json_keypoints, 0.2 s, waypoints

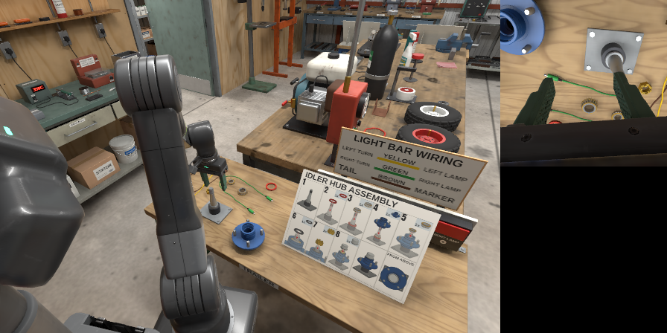R 478 87 206, 5 -6 -100, 20 98 -5, 64. Base. Camera -212 -215 852, 77 19 -61, 21 -98 -4
{"arm": {"points": [472.2, 94.2, 325.7, 469.5, 46.3, 208.0, 486.1, 128.2, 204.0]}, "base": [0.0, 0.0, 0.000]}

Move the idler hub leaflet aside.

{"arm": {"points": [462.9, 51.3, 338.0, 459.4, 4.1, 222.9, 483.2, 65.5, 216.0]}}
